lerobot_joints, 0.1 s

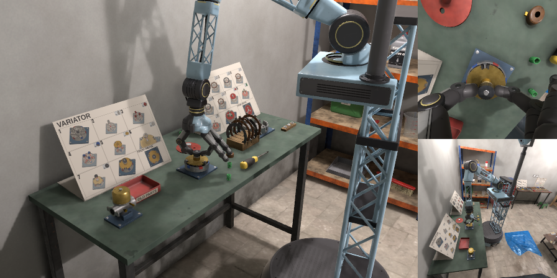R joints -9 58 17 117 -66 15 -105, 551 216 70, 0 0 -100, -99 -15 0, 29, tips 0 -29 158, 30 124 157, 0 23 160, -30 125 157. Torso joints 739. Camera -128 1570 832, 38 -82 -42, -91 -42 0
{"j1.pos": -9.3, "j2.pos": 58.2, "j3.pos": 16.5, "j4.pos": 116.8, "j5.pos": -66.4, "j6.pos": 15.4, "j7.pos": -104.9, "grip.pos": 19, "thumb_x.pos": 0.0, "thumb_y.pos": -29.3, "thumb_z.pos": 158.0, "index_x.pos": 30.3, "index_y.pos": 124.5, "index_z.pos": 157.1, "middle_x.pos": 0.0, "middle_y.pos": 23.0, "middle_z.pos": 159.9, "ring_x.pos": -30.3, "ring_y.pos": 124.5, "ring_z.pos": 157.0, "t1.pos": 739.3}

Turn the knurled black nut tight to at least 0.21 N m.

{"j1.pos": -13.1, "j2.pos": 57.4, "j3.pos": 12.2, "j4.pos": 116.7, "j5.pos": -57.0, "j6.pos": 12.3, "j7.pos": -86.1, "grip.pos": 8, "thumb_x.pos": 0.0, "thumb_y.pos": -23.3, "thumb_z.pos": 155.0, "index_x.pos": 30.3, "index_y.pos": 117.5, "index_z.pos": 163.1, "middle_x.pos": 0.0, "middle_y.pos": 16.0, "middle_z.pos": 155.9, "ring_x.pos": -30.3, "ring_y.pos": 117.5, "ring_z.pos": 162.9, "t1.pos": 739.2}
